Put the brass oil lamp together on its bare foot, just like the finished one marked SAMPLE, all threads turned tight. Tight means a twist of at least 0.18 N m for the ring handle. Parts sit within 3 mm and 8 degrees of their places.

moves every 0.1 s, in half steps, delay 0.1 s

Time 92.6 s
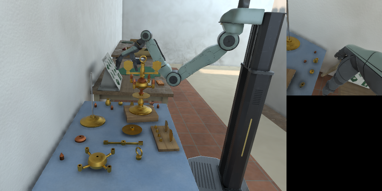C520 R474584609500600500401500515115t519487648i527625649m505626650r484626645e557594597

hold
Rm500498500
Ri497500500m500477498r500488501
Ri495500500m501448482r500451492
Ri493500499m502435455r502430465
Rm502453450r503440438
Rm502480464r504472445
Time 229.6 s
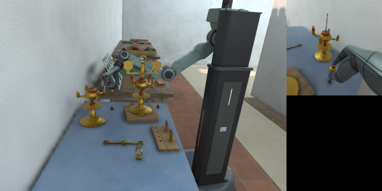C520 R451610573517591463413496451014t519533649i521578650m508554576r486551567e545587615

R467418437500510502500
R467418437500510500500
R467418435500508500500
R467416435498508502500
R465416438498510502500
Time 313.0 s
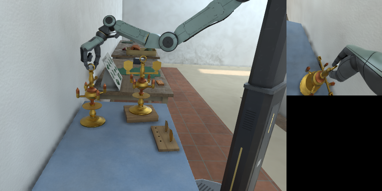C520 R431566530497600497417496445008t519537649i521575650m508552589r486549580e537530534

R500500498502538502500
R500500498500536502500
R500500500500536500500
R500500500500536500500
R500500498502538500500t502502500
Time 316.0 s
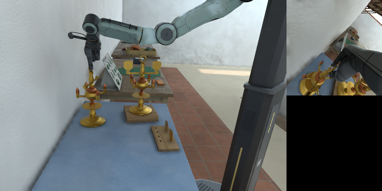C520 R431566529499600504482496598007t517537649i521575650m508552589r486549580e526516508

Ri499499499
R494500501500494500500t513502498i498503499
R496500501500484500500t513498499i498507499
R496500501498476500500t513493499i497512499
R496500499498474500500t511488499i497516499
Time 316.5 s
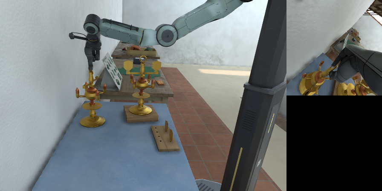C520 R431566530499600504474496596011t521535648i520579649m508552589r486549580e529521509

R496500499500472500500t510488500i499509500
R498500498500472498500t505492500i500502501
R502500500500474498500t495497501
R504500501500474500500t490500501
R504498501500476500500t490502501
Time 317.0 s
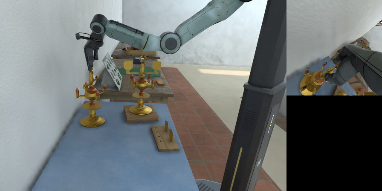C520 R430566529499600503450496587030t528521648i519589650m508552589r486549580e535529511

R502496502500478500500
R500482500500484500500
R500464500498488500500
R511448494500488500500
R528442486502484502500
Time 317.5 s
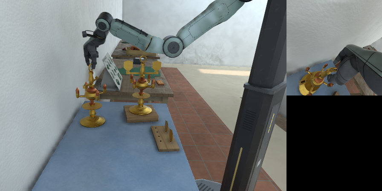C520 R431560529498600503436496577028t520523649i520589650m508552589r486549580e537531513

R550462474500478502500
R570492461500474500500
R577522456502470500500
R577546456500468498500
R575562456500466498500
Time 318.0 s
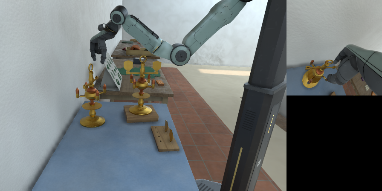C520 R447556520495600504420494559028t520523649i520589650m508552589r486549580e553546512

R573566457500466498500
R573566457500466498500
R573566457498466498500
R573566457498466498500
R573564457498466498500
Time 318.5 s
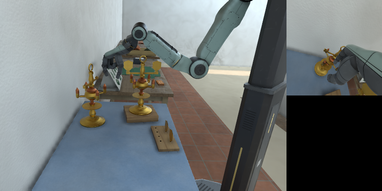C520 R467574508495600502405494530028t520523649i520589650m508552589r486549580e579559513

R573564457500466498500
R571564457500466498500
R571564457498466498500
R571566459498466498500
R569564460498466498500
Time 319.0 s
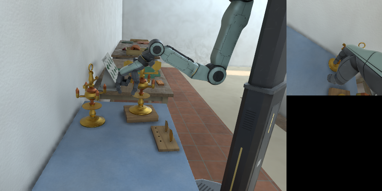C520 R487592496495600501400495498028t520523649i520589650m508552589r486549580e602564516

R569564458498468498500
R560556463500472498500
R544542475500478498500
R525524485498488498500
R509510494498496500500
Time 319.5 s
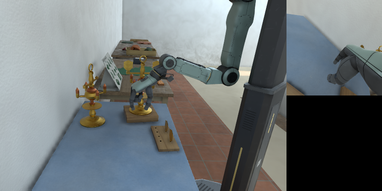C520 R503606487497600500404497472028t520523649i520589650m508552589r486549580e615565519

R502502500
hold
hold
B499500497
B495500489
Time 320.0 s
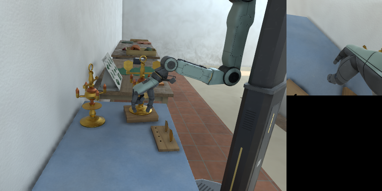C520 R503607487496600499404496472028t520523649i520589650m508552589r486549580e616565519

B490500477
B485500465
B480501455
R502498500 B477501448
B475501444
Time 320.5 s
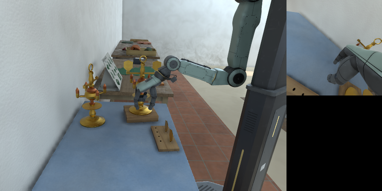C520 R508606498496600499401496486028t520523649i520589650m508552589r486549580e624565513

B474501442
B474501441
R500500500 B475501444
B478501449
B481501457
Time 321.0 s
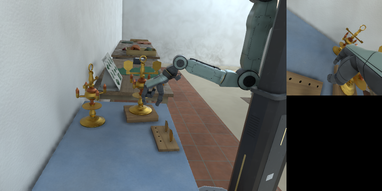C520 R518606513496600500400496507028t520523649i520589650m508552589r486549580e635565503

B485501468
R498502500 B491500480
B496500492
hold
hold
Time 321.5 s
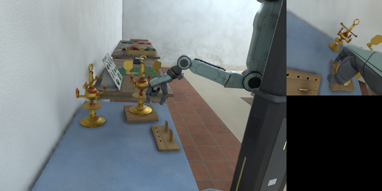C520 R522607517496600501401496514028t520523649i520589650m508552589r486549580e638565499

hold
hold
R513512493500496500500t500503500i500497500
R526526487500492500500t499505500i500495500
R543540479500488500500i500495500
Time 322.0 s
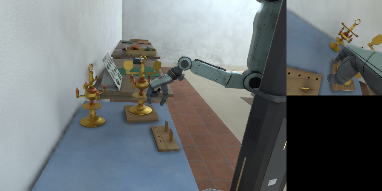C520 R525609515496600501401496511025t520526649i520587650m508552589r486549580e641564498

R556552472500486500500t499504500i500495500
R555554471500486500500t500504500i500495500
R550548474500486500500t500504500
R537536480500488500500t501506499i501494499m500500499r500500499
R524526487500492500500t500501500i500499500m500501500r501500500
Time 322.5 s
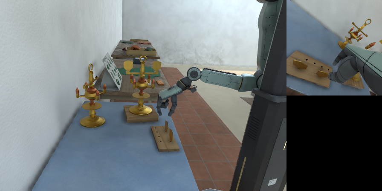C520 R538622508496600501400496498015t519532649i520580650m508552589r486549579e654563495

R511514494t500501500r500500501
R504504499t500499500r500500501
hold
hold
R500512498t500501500i500498500
R499524496498502500500t500504500i501495500
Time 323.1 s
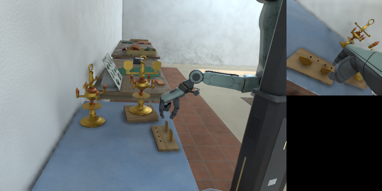C520 R539624507496600500400496497015t520533648i520580650m508553589r487549580e655562495

R499532494i501494500
R499536494t500504500i501494500
R499532496t500503500i501495500
R500524498t499503500i500495500
R500518498t499503500i500495500
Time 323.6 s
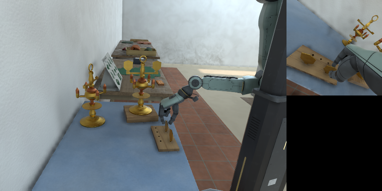C520 R539633506497600500400497498006t520538648i522572650m508553589r487549580e655562496

R500512498t500504500i500495500
Ri501494500
Rt500504500i501494500
Rt500504500
Rt500504500
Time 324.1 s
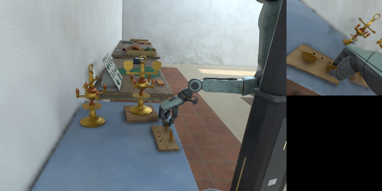C520 R539635506496600500400496498000t519543648i522564651m508553589r487549580e654563496

Rt500504500
Rt500503499i500494498r500500499
R500498500t501508497i502488496m500500497r500500497
R500486500t502513495i503483494m500499496r500500496
R496470501t502514495
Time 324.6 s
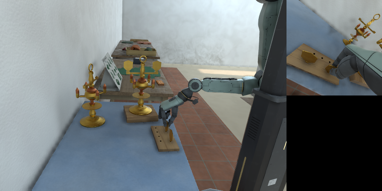C520 R539635506496600500400496498000t519545648i523561650m508553588r487549578e655562496

R471458500t502515495m500500496r500500497
R442452497500502498500t502516495m500500496r500500497
R420450498502506498500m500500496r500500497
R408448498502506500500m500500496r500501497
R405448497500506500500m500500496r500501497
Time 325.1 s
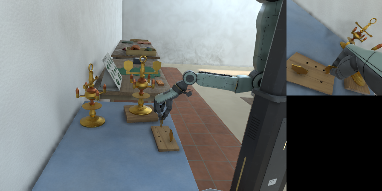C520 R526623505497600500400497500000t519545648i523560650m508552582r487549573e641564499

R405446497500506500500
R405446497500506500500m500501497r500501497
R405448497502506502500
R405448497502506502500
R405448497500506500500m500501499r500501498
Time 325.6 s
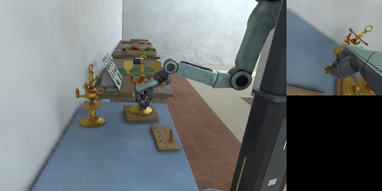C520 R499608504497600502400497506000t519545648i523560650m508553577r487550569e614563501

R405446497500506500500
R405446497502506502500
R405446497502506502500
R406446499502506500500
R406446499500506500500
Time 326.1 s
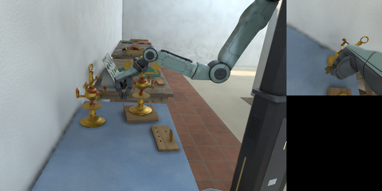C520 R473594504498600502401497512000t519545648i523560650m508554576r487551567e586553501

R405446497500506502500
R407448496502506502500
R408448498502506502500
R408448500500506502500
R413448501499506504500
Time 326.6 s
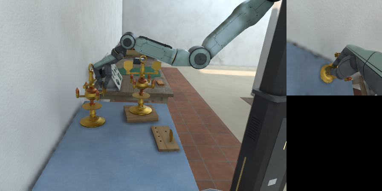C520 R447580503499600503402498518000t519545648i523560650m508554576r487551567e561533500

R426456509497506505500
R442466516496506503500
R455474519496506503500
R467482519
R482492514499502504500
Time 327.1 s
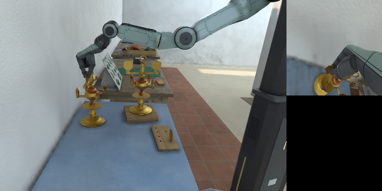C520 R429570506498600501403498523000t519545648i523560650m508554576r487551567e546515502

R495496505
hold
hold
hold
hold
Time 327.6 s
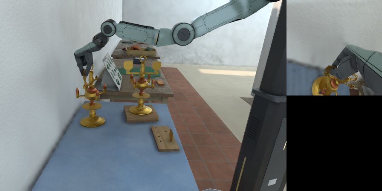C520 R428569507496600501403496524000t519545648i523560650m508554576r487551567e546515502

R500502502
hold
R500500502
hold
hold
R498502500500508500500t503516494i502487495
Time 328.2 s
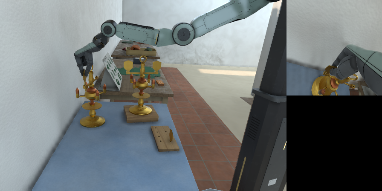C520 R428570507496600501403496524000t519545648i523560650m508554576r487551567e546515502

R498504500500514500500
R498504500502512502500
R500506502502508502500
R500508502
R500508502500502500500
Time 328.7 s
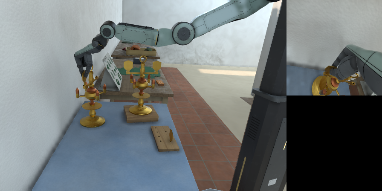C520 R427572508496600502405495532000t519544648i523559649m508554576r487551567e546514501

R500504500
hold
hold
hold
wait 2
R500508502t502510497i501493498
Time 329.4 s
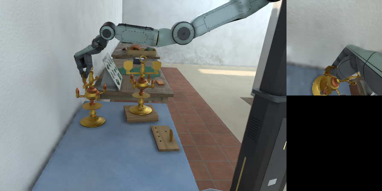C520 R427572508496600502406495533000t519544648i523559649m508554576r487551567e546514500

R500514500t500502500i500499500
Rt500499500i500501500
R500502500i500501500
Ri500501500
R502498500t500500499i499503501
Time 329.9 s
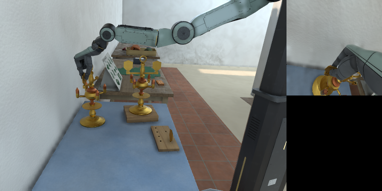C520 R427574508496600502406495533000t519541649i523559649m508554576r487551567e545513501

R502486500t501498499i499507502
R502470500t501493499i498514501m500499505r500498505
R512454498t501490500i498516500m500498509r500499506
R525446495500498502500t500489500i498515499m500498509r500500508
R541460492t500493501m500498505r500499507
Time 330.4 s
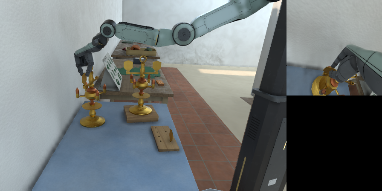C520 R429567507495600502406495532011t520533648i521573650m508552583r487550572e549518500

R557484489500496502500t500497501m500499504
R565502487500494500500t500501500m500500503r500498504
R573518485500494500500
R582538481500492498500t500503500m500501502r500500501
R592554479501490496500t500503500
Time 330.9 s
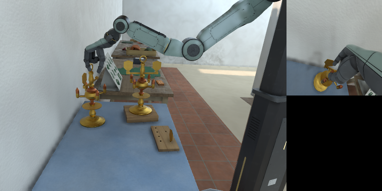C520 R445565504492600502404492528017t520530648i520580650m508552588r487548580e565537499

R592558479500490498500
R592558479500492498500
R594556481499492496500
R594556481499490496500
R592558479499490496500
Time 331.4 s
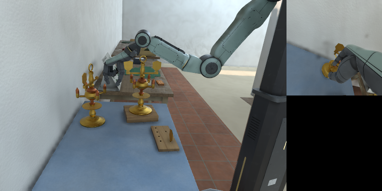C520 R471580499493600501402493520015t520532649i520580650m508552589r487548579e589554498

R592558479499492496500
R592556479499492496500
R592556479500490498500
R592556481500490498500
R592556481499492496500
